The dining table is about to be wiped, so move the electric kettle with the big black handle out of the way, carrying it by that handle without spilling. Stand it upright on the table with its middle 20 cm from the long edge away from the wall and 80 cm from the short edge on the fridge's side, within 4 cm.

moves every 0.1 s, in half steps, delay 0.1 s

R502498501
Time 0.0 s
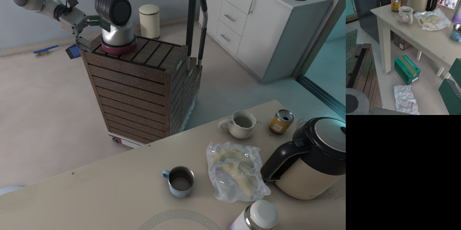C549 R434605438586538466457519412112

R505498497
R510496491499500502496
R520496477501498504500
R531496464502498507494
R548498446501498511500
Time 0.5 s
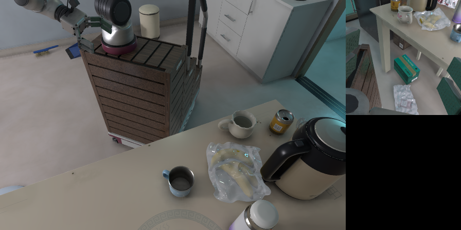C549 R436605435586539467457518411106

R562498434500500513494
R574498426499502515500
R581498422499504515493
R586500421499508515500
R588500422500510513492
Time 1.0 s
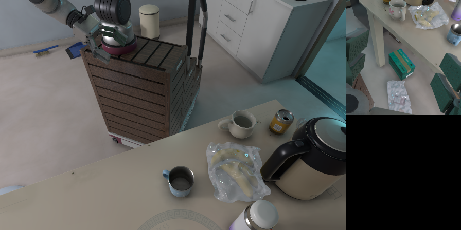C549 R451605418581548467456514411092

R591500425500512513500
R592502428500514513493
R593502430500518513500
R594504433501518511493
R598506436501520511500
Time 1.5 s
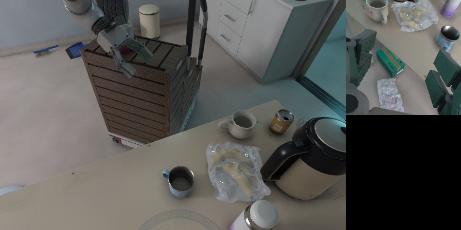C549 R477607397571558459444509418075

R600508436501522509493
R601508439501522509500
R602510442499522508495
R603512446500524506500
R602514448501526504495
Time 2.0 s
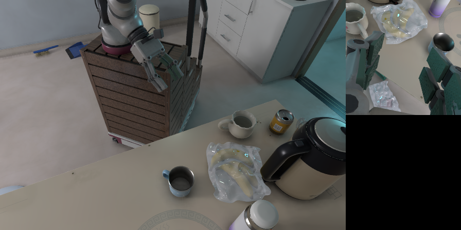C549 R503610381558563448430506429060

R603514450499526504500
R605514451497526503500
R606516454495526503500
R606516454496526501500
R606516454494528498500
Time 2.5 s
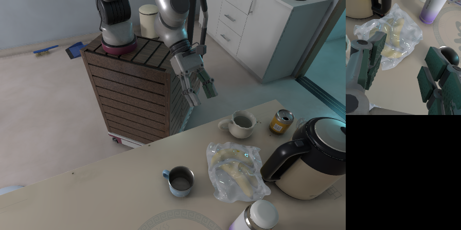C549 R527614369544564438417503445055

R606518454491528495497
R608520454489528494500
R608522456489528494500
R603524459488528492500
R599524462486526491500
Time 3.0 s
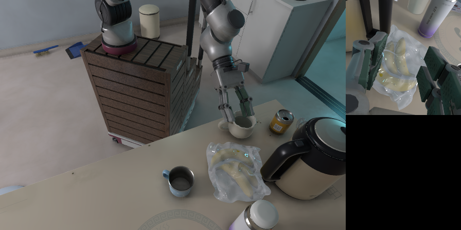C549 R556621356528559424405504468052

R587522466486524491500
R570518473489520490500
R551512481492514493500
R532506487493508496500
R516502495
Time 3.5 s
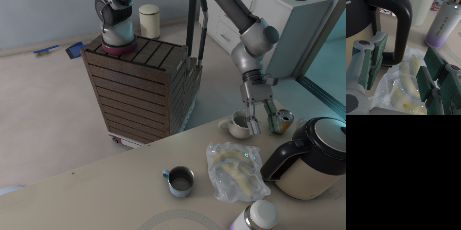C549 R575627349517551416401508485052

hold
hold
R499496502
hold
R500498500
R499500496
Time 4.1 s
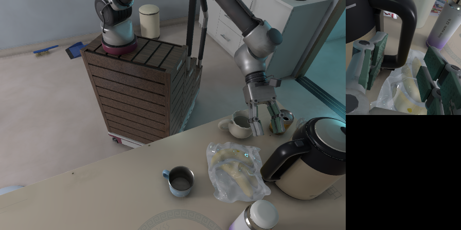C549 R576627348517550415401509485052

R501504485
R501512471496500499500
R501520458492500497500
R503530446491500497500
R505530441491500497500
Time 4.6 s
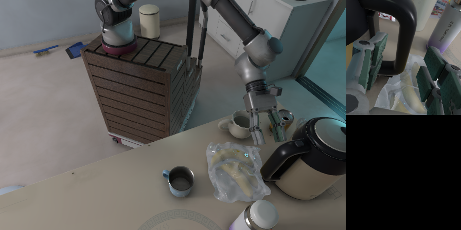C549 R577630342517548414401509485052

R507530443492500497500
R508526452494500498500
R509522461
R506518468
R504514476
